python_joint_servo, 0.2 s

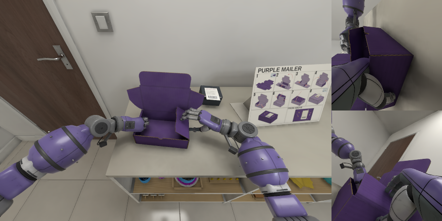R joints 34 24 -5 89 109 -62 -82, 499 -99 90, 31 72 -63, 25 57 78, 56, tips 15 12 124, 21 85 125, 4 81 125, -12 82 122. L joints 52 46 -46 100 71 -34 -87, 548 129 32, 74 -7 -67, 12 99 3, 6, tips 21 -38 123, 20 -59 125, 4 -59 124, -12 -58 122. Torso joints 438. Base. Head 0 46. Camera 164 0 523, 70 0 -72, 0 -100 0
right.servo_j([0.599, 0.411, -0.090, 1.562, 1.898, -1.089, -1.425])
right.gripper.move(0.056)
right.move_thumb(0.015, 0.012, 0.124)
right.move_index(0.021, 0.085, 0.125)
right.move_middle(0.004, 0.081, 0.125)
right.move_ring(-0.012, 0.082, 0.122)
left.servo_j([0.911, 0.806, -0.803, 1.746, 1.237, -0.589, -1.524])
left.gripper.move(0.006)
left.move_thumb(0.021, -0.038, 0.123)
left.move_index(0.020, -0.059, 0.125)
left.move_middle(0.004, -0.059, 0.124)
left.move_ring(-0.012, -0.058, 0.122)
torso.move(0.438)
base.move(0.000, 0.000, 0.000)
head.move(-0.001, 0.799)

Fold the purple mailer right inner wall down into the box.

right.servo_j([0.675, 0.458, -0.189, 1.564, 1.783, -1.087, -1.314])
right.gripper.move(0.053)
right.move_thumb(0.015, 0.014, 0.124)
right.move_index(0.022, 0.084, 0.125)
right.move_middle(0.004, 0.080, 0.125)
right.move_ring(-0.012, 0.080, 0.122)
left.servo_j([0.912, 0.804, -0.803, 1.743, 1.240, -0.588, -1.527])
left.gripper.move(0.000)
left.move_thumb(0.021, -0.047, 0.120)
left.move_index(0.020, -0.055, 0.123)
left.move_ring(-0.012, -0.055, 0.121)
head.move(-0.002, 0.799)
